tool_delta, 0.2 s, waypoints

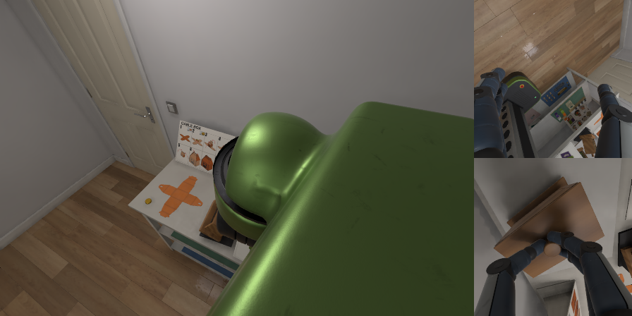R 242 800 632, -8 99 -7, -55 -10 -83, 5, tips 0 -17 144, 12 1 145, -12 9 146. L -545 789 -489, -22 86 46, -43 -50 75, 126, tips 0 75 145, 12 -74 147, -12 -74 147. Base. Head -67 46. Camera 1815, 0 72 70, 100 0 0

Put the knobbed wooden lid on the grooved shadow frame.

R500501499500500500500t500499500i500501500m500501500 L500499499500500501500t500500500 B501500500
